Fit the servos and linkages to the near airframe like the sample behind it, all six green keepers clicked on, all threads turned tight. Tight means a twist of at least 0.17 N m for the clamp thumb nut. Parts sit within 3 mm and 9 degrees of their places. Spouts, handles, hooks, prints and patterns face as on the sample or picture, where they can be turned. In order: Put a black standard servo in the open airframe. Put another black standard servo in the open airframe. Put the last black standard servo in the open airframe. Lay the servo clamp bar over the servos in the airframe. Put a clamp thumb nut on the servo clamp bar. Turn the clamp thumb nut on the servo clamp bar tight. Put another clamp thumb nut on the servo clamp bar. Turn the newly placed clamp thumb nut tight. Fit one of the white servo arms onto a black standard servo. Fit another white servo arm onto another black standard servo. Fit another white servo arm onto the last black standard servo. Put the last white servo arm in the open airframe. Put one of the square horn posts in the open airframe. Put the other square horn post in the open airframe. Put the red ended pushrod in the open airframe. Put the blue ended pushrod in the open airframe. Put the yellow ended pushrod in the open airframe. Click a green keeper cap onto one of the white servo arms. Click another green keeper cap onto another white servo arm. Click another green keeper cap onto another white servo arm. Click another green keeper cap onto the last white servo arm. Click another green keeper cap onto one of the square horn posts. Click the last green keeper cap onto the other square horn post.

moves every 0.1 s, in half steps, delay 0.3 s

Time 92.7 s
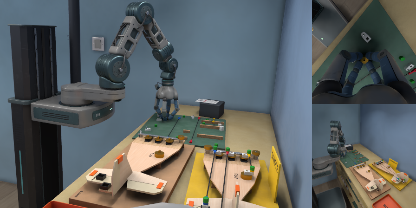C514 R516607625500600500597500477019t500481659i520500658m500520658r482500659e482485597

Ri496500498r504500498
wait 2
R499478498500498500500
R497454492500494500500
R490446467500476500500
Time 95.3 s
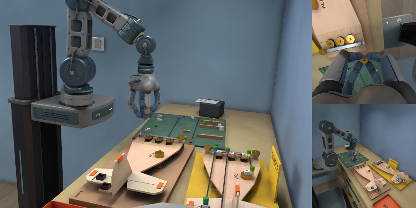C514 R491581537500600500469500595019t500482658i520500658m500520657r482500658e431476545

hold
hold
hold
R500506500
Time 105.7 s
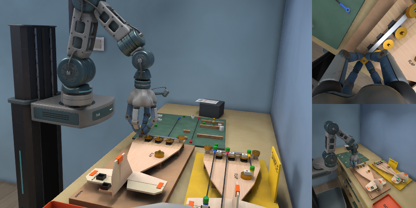C514 R489593531500600500454500411017t500482657i518500657m500519657r482500657e439478542

R499498498500604500500
R500498500498566501500
hold
hold
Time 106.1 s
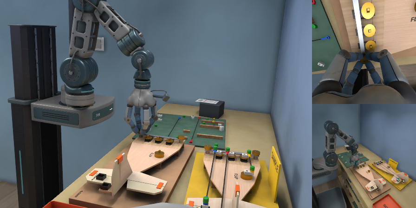C514 R489593531500600501403500475017t500482657i518500657m500519657r482500657e440477543

R499498498500500500500
Rt500506498i491500496m500491496r509500496
R499498498500496500500t500502500i497500499m500497499r503500499
R499498498500486500500t500499500i501500500m500501500r499500500
R500500500500450500500t500497500i503500500m500503500r497500500
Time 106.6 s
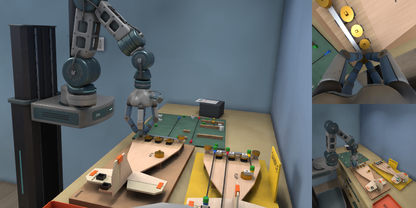C514 R489593531500600500400500504017t500482657i518500657m500519657r482500657e440477544

R500500500500412500500t500496499i504500499m500504499r497500499e493502488
R500500500500392500500
R497500500500390500500i501500500
R501500502500390500500
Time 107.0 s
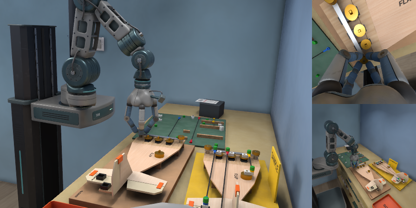C514 R489593530500600500401500487021t500480658i520500657m500521658r479500658e440477544

R501500502500390500500i500500501
R499500498502392499500i501500501m500500501r499500501
R500500500502392499500t500499501
R500500500500390500500i501500500
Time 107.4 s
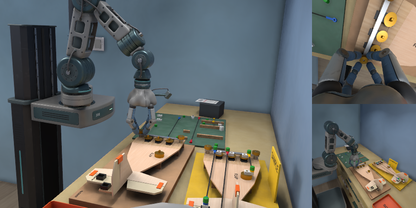C514 R489593531500600500441500419027t500478657i522500657m500523657r478500657e439478542

R500498500500390500500
R500500500500392500500
R500500500500392500500
R500500500500390500500
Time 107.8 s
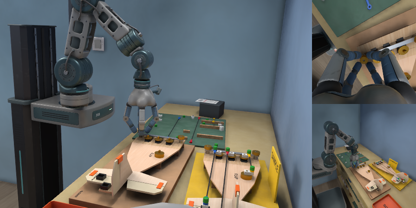C514 R489593530500600500519500402028t500477658i523500658m500524658r477500657e438478541

R500500500500390500500
R500500500500392500500
R500500500500392500500
R500500500498390501500
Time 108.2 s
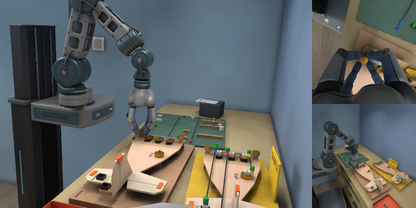C514 R489593531500600500585500447028t500476658i523500657m500524658r477500658e438478541

R500500500498390501500
R500500500500392500500
R500500500500392500500e492506496
R500500500500390500500
